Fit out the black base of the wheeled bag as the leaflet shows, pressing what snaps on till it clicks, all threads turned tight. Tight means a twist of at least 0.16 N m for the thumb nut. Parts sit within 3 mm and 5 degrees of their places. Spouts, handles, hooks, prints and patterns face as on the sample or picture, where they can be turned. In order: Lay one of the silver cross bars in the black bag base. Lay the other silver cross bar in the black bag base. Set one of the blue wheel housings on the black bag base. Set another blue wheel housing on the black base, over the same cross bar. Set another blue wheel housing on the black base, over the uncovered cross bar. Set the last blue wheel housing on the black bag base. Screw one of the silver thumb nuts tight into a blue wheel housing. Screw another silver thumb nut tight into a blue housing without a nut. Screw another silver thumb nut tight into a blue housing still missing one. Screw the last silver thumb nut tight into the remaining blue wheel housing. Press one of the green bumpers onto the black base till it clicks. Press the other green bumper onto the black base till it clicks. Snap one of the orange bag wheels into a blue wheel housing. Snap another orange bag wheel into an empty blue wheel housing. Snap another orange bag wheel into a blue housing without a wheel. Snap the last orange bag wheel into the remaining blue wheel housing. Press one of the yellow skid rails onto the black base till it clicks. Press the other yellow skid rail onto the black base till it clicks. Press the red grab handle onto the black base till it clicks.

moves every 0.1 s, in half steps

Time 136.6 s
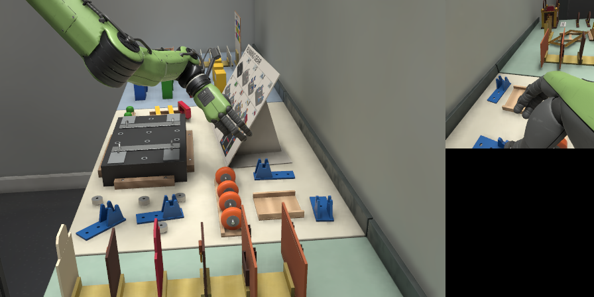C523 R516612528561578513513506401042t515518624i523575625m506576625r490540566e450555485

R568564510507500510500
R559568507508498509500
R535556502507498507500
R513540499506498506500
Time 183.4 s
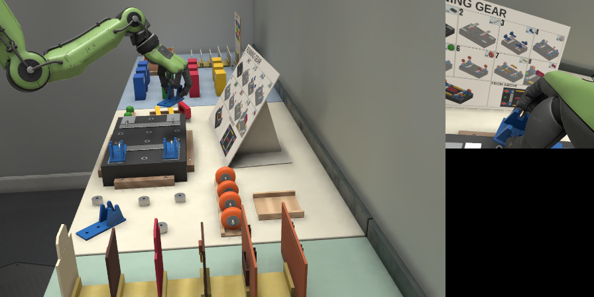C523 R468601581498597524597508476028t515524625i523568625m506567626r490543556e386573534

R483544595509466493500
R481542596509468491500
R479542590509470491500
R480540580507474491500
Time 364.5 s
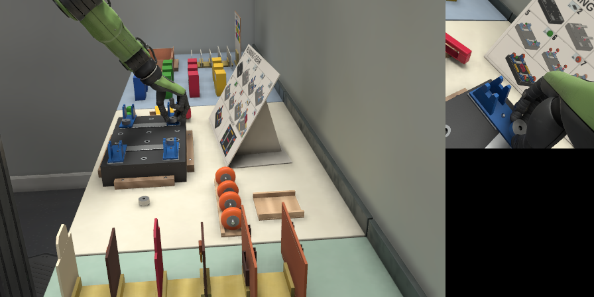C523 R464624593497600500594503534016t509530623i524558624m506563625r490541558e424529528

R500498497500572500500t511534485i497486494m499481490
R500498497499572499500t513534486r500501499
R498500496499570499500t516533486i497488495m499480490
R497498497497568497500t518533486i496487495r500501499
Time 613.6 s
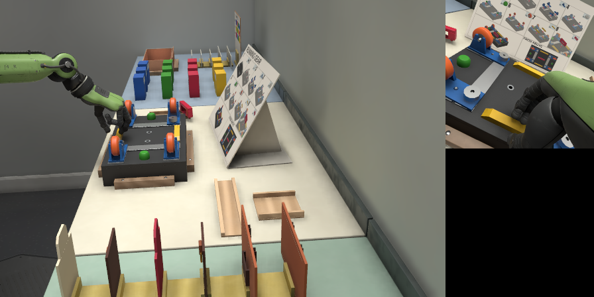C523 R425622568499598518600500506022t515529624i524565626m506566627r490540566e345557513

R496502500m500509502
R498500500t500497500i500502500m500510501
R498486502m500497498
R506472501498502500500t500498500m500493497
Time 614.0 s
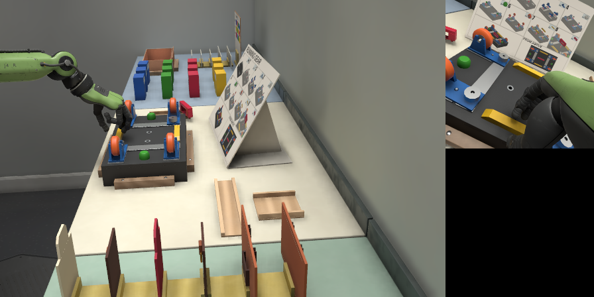C523 R425621568499598518600500506028t515526624i524567626m507573627r490540566e345557512

R533464496494504497500
R562460491490506497500
R580462486488508497500
R589466483486510496500
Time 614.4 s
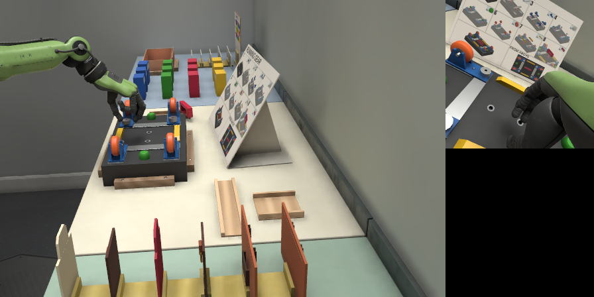C523 R436613566502599512600498501026t515526624i524567626m507568626r490540566e354557512

R585466480488512497500m500499500
R575466481491510495500
R554474485492508497500
R536482488494506497500
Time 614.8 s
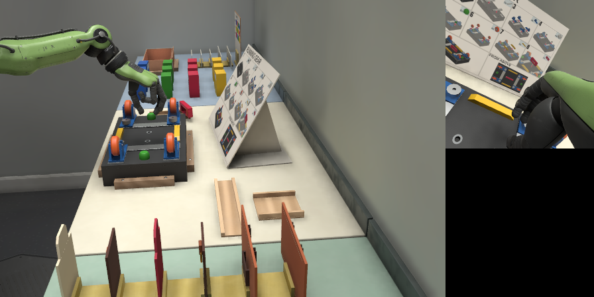C523 R452607562505600503600495494026t515526624i524567626m506567626r490540566e367557514

R517490494
R504496497
hold
hold
B500500501
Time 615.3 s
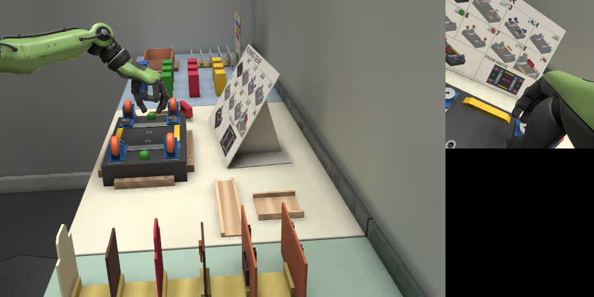C523 R454606561506600503600495493026t515526624i524567626m506567626r490540566e368556514

B500500508
B500500521
R500500502 B500500536
B500500549
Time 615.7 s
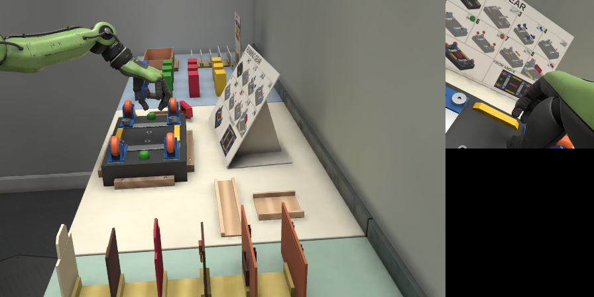C523 R454606566506600503600495497026t515526624i524567626m506567626r490540566e372556517

R501500504 B500500560
B500500568
R499500502 B500500572
B500500575
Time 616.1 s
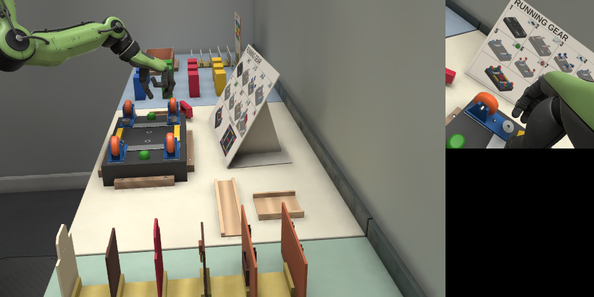C523 R454606597505600504598495518026t515526624i524567626m506567626r490540566e383557530

B500500575
B500500572
B500500566
B500500557
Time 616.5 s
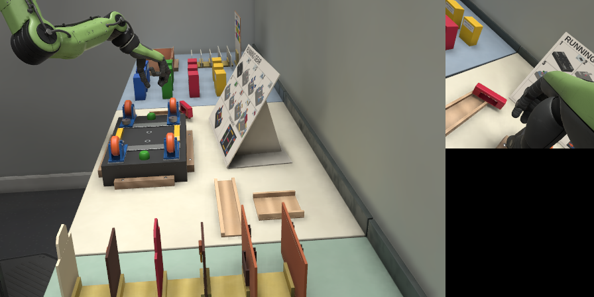C523 R447606626504600505592495538026t515526624i524567626m506567626r490540566e391557546

B500500546
B500500533
R500500497 B500500520
hold
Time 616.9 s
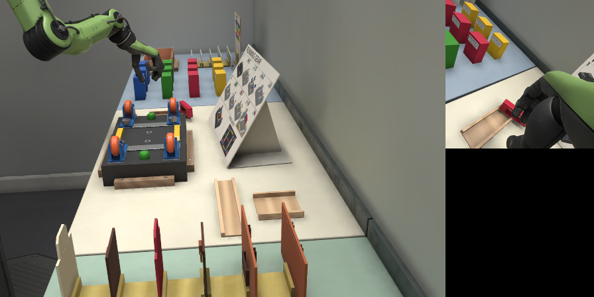C523 R441606640503600505588495548026t515526624i524567626m506567626r490540566e394557555

R500500497
hold
hold
hold
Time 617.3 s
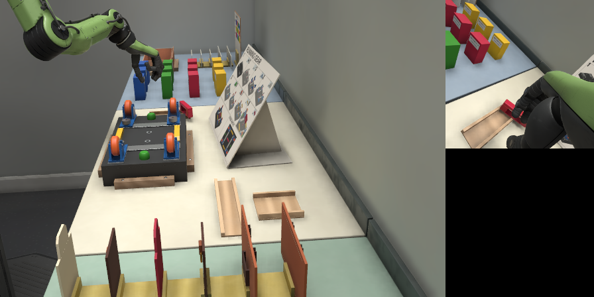C523 R441606640503600506588495548026t515526624i524567626m506567626r490540566e394556554

R510504503
R525510508498504499500
R547520513496506499500
R564526520496508499500
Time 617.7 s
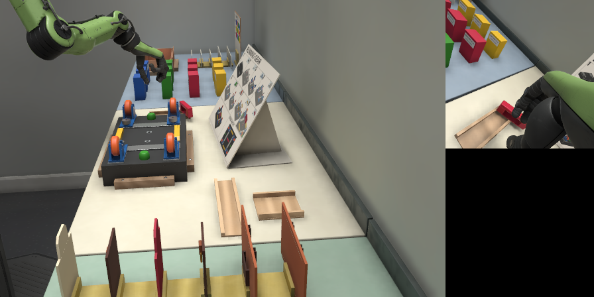C523 R446608641504600504589495546026t515526624i524567626m506567626r490540566e396557558

R580530522496510499500
R586530522496512499500
R581532518494512501500
R568534512496510502500
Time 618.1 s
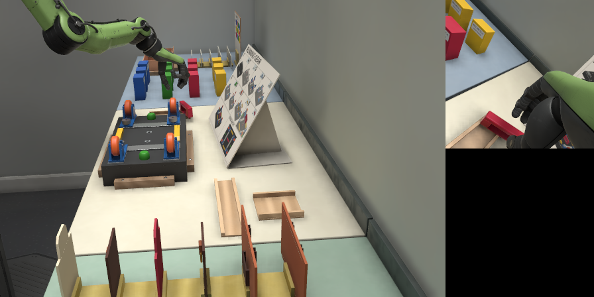C523 R463615646504600500592497539026t515526624i524567626m506567626r490540566e401556572

R542532506
R516526500
R503514497500500500500
hold
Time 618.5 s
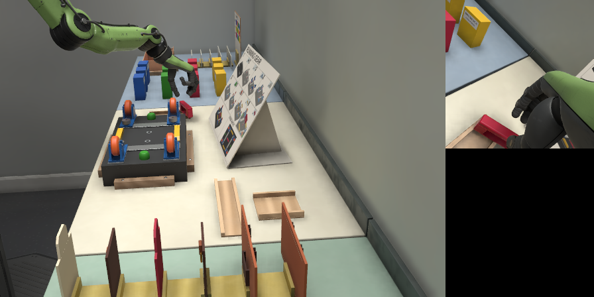C523 R468621647503600499593498537026t515526624i524567626m506567626r490540566e403555578

hold
hold
R503508503500498500500
R505516504
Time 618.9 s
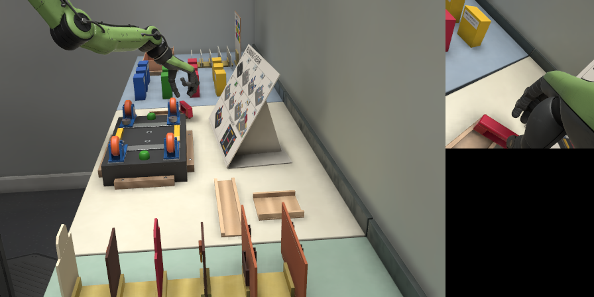C523 R469622647503600499593498538026t515526624i524567626m506567626r490540566e403555579

R505528504500498500500
R505534504502498501500
R502534504500498503500
R500530500
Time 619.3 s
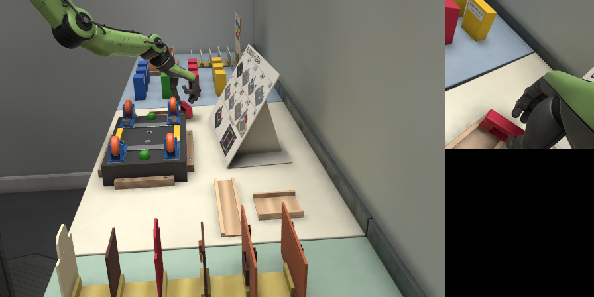C523 R469629648501600499592499539026t515526624i524567626m506567626r490540566e403555583

R500522500502500501500
R500516500
R500508500
hold
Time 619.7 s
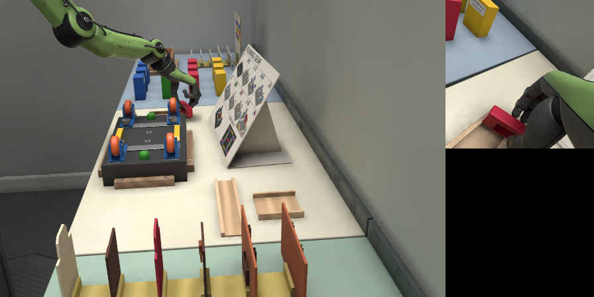C523 R469632648500600500592500539026t515526624i524567626m506567626r490540566e403555585

hold
Rt500504500i500495500m500495500
Rt500505500i500494500m500494500
Ri500494500m500494500
Rt500504500i500494500m500494500
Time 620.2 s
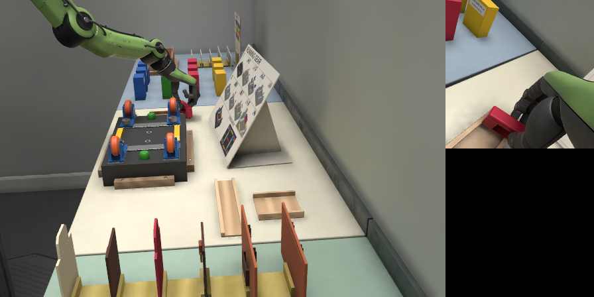C523 R469632648500600500592500539016t515530624i524562626m507562626r490540566e403555585

Rt500504500i500494500m500494500
Rt500503499i500498499m500498499
Rt501508497i499497498m499498497r500500498
Rt501512496i499496498m499496497r500500497
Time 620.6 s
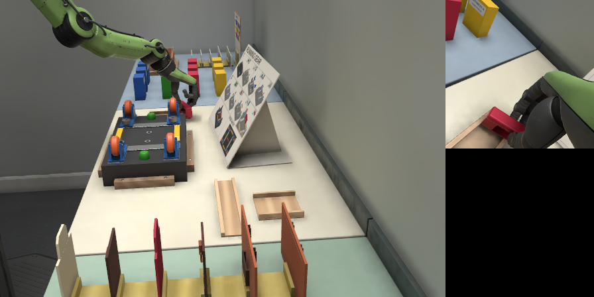C523 R469632647500600500592500539014t515531624i524560626m506560626r490540565e403555585

Rt501510497r500500497
Ri499494498r500500497
Rm500495498r500500497
Rr500500497
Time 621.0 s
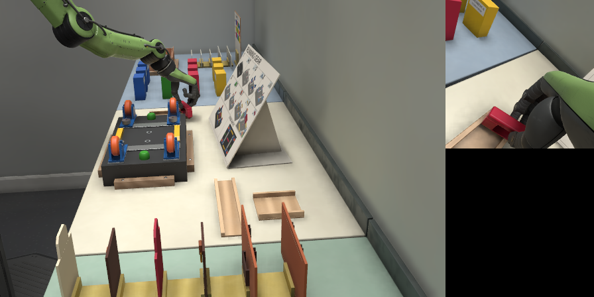C523 R469632647500600500592500539013t515532624i524559625m506560625r490540561e403555585

hold
R500496500r500501497
R502486501
R503470500498502499500
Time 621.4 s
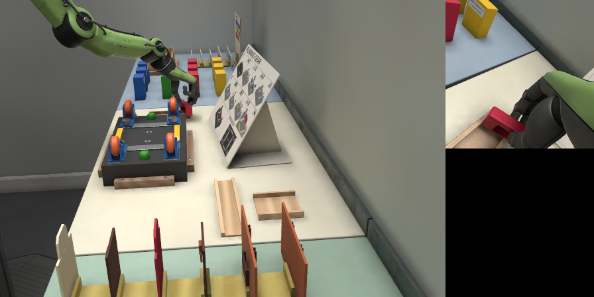C523 R469630648501600500592499539013t515532624i524559625m506560625r490541558e403555585

R498442496498502496500r500501498
R490424487498502493500
R471426466499502494500
R448442447498502496500
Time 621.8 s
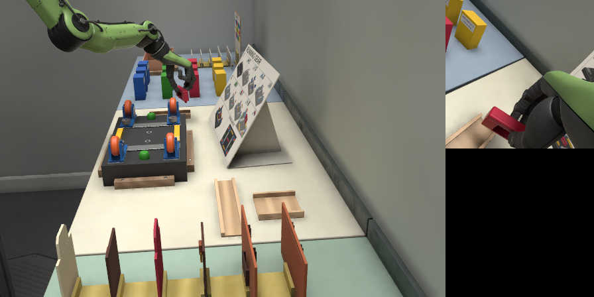C523 R466616642505600499593496537013t515532624i524559625m506560625r490542556e403555573

R433458437500500497500
R425466437500498500500
R421472442500496500500
R426474451500496503500
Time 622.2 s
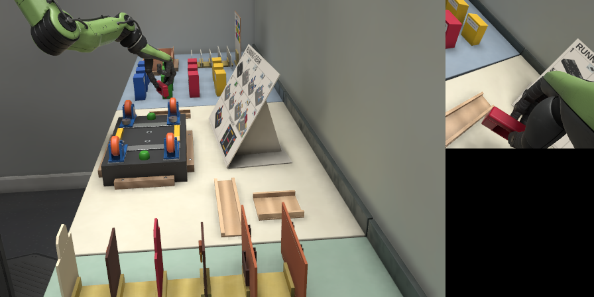C523 R452609631506600499592495538013t515532624i524559625m506560625r490542556e401553552

R443482465
R461488478500498503500
R479496491
hold
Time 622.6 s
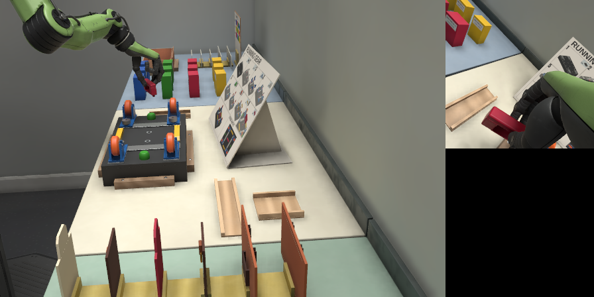C523 R444605625504600499592496540013t515532624i524559625m506560625r490542556e399550544

hold
hold
R499500502
hold
R499500502
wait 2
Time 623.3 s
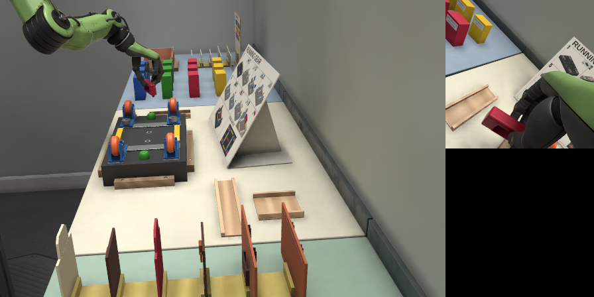C523 R443606626504600499592496540013t515532624i524559625m506560625r490542556e399550544

hold
B500500496
B500500485
B500500468
R500500497 B500500452
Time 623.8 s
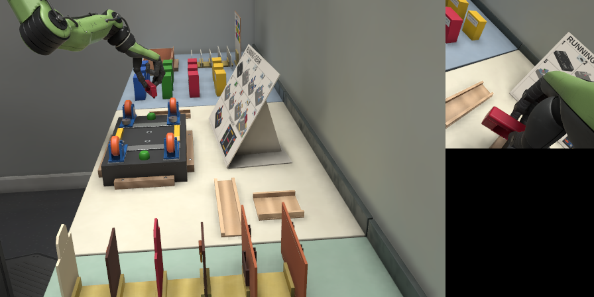C523 R445606620504600499593497536013t515532624i524559625m506560625r490542556e398550541

B500500440
B500500433
R499500497 B500500430
B500500432
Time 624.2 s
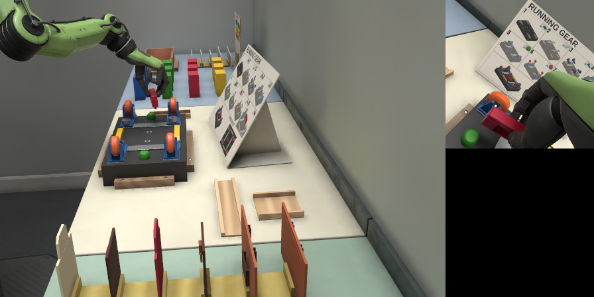C523 R451606594504600498598496517013t515532624i524559625m506560625r490542556e389550525

B500500439
B500500450
R501498503 B500500464
R501498504 B500500480
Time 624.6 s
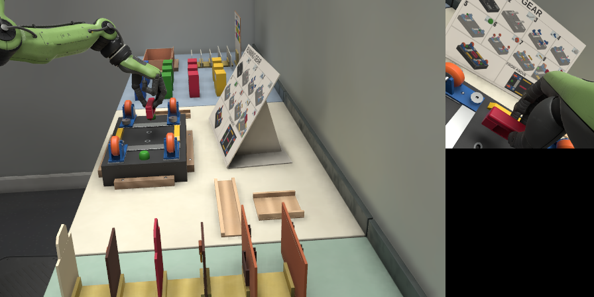C523 R451606572504600498600496502013t515532624i524559625m506560625r490542556e379550514

hold
R501500504
hold
hold
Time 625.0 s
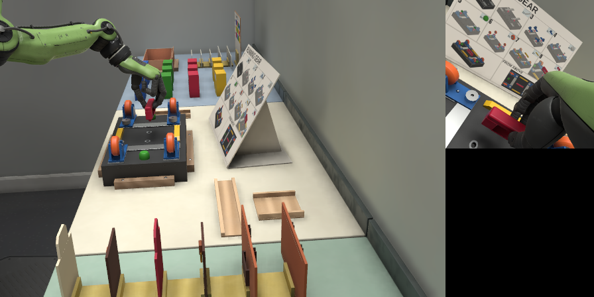C523 R451606571503600498600497501013t515532624i524559625m506560625r490542556e379550514

hold
R496510499500498500500
R491522495501496502500
R487538494501494502500
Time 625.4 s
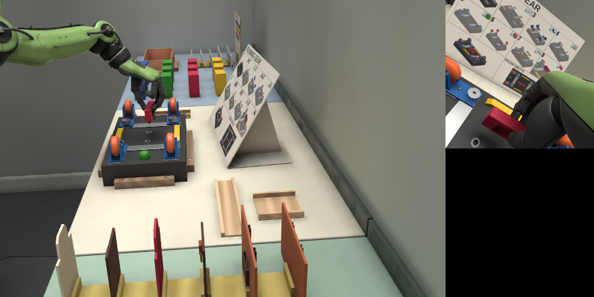C523 R451608571503600498600497502013t515532624i524559625m506560625r490542556e378550514

R486550492503492503500
R489544495
R494530498501498502500
R499514502
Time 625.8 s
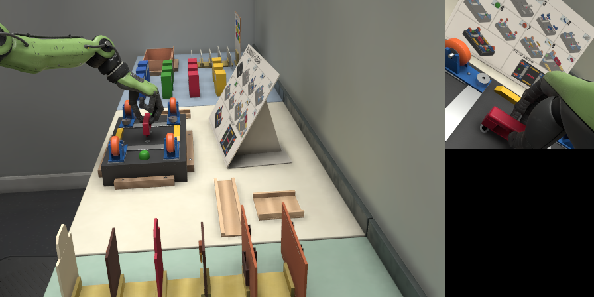C523 R448617570501600500600499506013t515532624i524559625m506560625r490542556e374552514

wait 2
R500500500
hold
R500502500
R500504500
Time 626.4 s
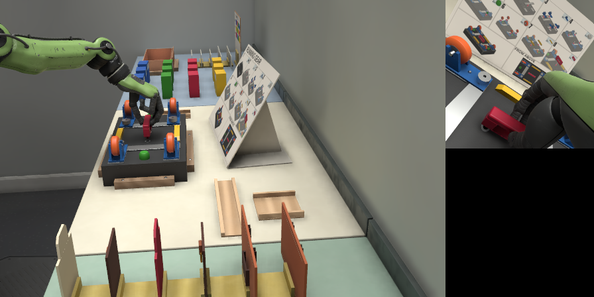C523 R449618570501600500600499506013t515532624i524559625m506560625r490542556e374552515

R500506500
R500506500500500500500
R500508500
R500510500
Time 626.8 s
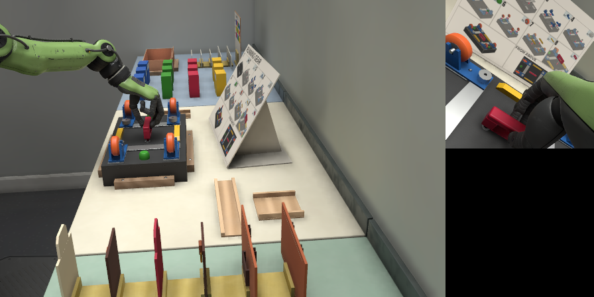C523 R449619570500600500600500506013t515532624i524559625m506560625r490542556e374553516

R500510500500500500500
R500510500
R498506499500500500500
hold
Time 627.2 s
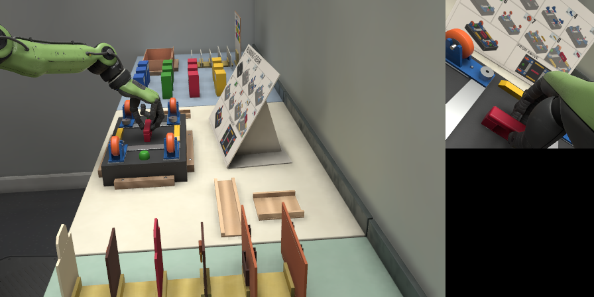C523 R449621570500600500600500506013t515531624i524559625m506560625r490542556e374553516

hold
hold
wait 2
R501500498
hold
